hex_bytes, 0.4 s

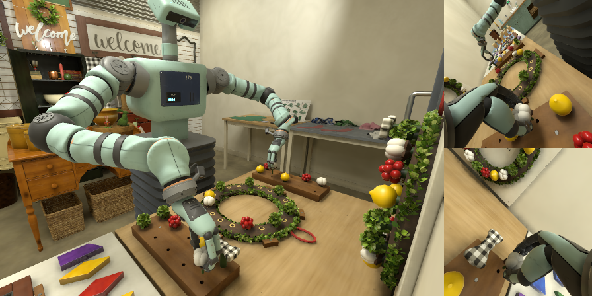R -34 307 333, 0 100 0, 65 0 -76, 30, tips 13 18 104, 17 59 105, 3 60 105. L 217 315 851, 1 100 0, 50 0 87, 31, tips 13 -17 105, 18 -61 105, 4 -60 105. Base. Camera 396, 0 27 96, 100 0 0

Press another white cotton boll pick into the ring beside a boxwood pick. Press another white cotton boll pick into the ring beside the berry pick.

B317805A280E7EE802D1E7F780D8078017EC7FE8047F2808790631661800800800CFD8027C67F180482F7F57FE8217FD800800800
